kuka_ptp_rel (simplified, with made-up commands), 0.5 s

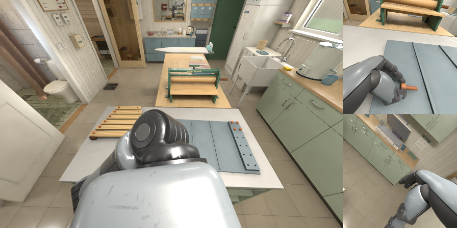R joints 80 53 -44 95 -117 94 -129, 585 -68 490, 0 0 -100, 100 0 0, 96, tips 17 -13 122, 29 106 123, 6 107 125, -18 107 121. L joints -57 -3 12 111 -19 -18 109, 192 489 24, 66 -7 -75, 8 -98 16, 3, tips 15 -32 123, 25 -59 125, 6 -44 71, -13 -41 63. Torso joints 860. Base. Head 83 45. Camera 60 81 738, 9 71 -70, 99 -12 0

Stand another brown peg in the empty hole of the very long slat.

R: PTP_REL {A1 -0.02, A2 0.04, A3 0.02, A4 0.09, A5 0.01, A6 0.01, A7 0.04}
L: PTP_REL {A1 -1.61, A2 1.90, A3 -1.14, A4 1.38, A5 -1.76, A6 -0.71, A7 3.75}
L: GRIP(0.0)
L: SET_middle({middle_x 0.0, middle_y -0.1, middle_z -3.5})
L: SET_ring({ring_x -0.1, ring_y 0.0, ring_z -3.2})
